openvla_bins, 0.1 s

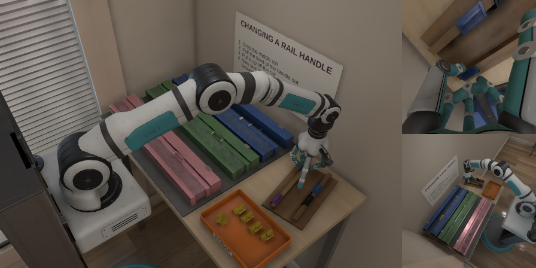R 367 102 1255, -2 71 71, -76 -47 45, 33, tips 0 -25 147, 113 -37 129, 14 20 147, -14 20 147, 21 7 110. Base. Camera 942, -3 -73 -68

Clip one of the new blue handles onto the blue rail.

128 129 128 128 128 128 53 128 128 128 128 128 128 128 128 128 128 128 128 128 128 127 128 128 128
